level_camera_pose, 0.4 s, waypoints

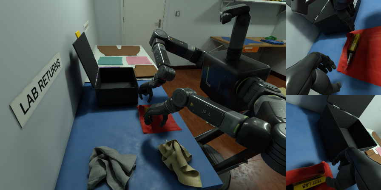R 40 493 734, 0 100 0, -81 0 59, 21, tips 15 22 124, 15 72 125, 7 43 74, -10 40 66, -22 39 60. L 91 485 525, 0 100 0, 83 0 -56, 38, tips 15 -21 124, 21 -73 125, 4 -75 125, -13 -75 122, -28 -77 110. Base. Camera 577, 3 53 84, 100 -5 0
R510623433500600500419500559021t500500500i500500500m500500500r500500500l500500500 L523621381500600500583500444038t500500500i500500500m500500500r500500500l500500500 B500500500

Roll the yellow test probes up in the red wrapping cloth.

R503630431500600500428500569022t500499500m500500499 L523621381500600500583500444040t500502500i500499500
